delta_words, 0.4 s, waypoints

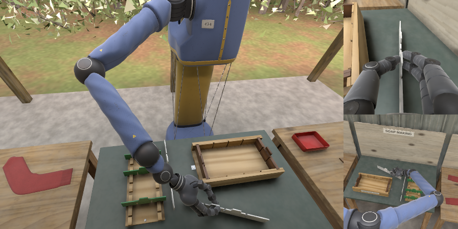R 185 729 206, 79 57 -24, -27 -4 -96, 1, tips 0 -11 177, 15 13 178, -15 13 178. Base. Camera 1605, 1 71 70, 100 -2 0

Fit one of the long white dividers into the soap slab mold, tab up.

R up 9 tipaway 0 close 1t500519490i500486494m500486494 B500500500
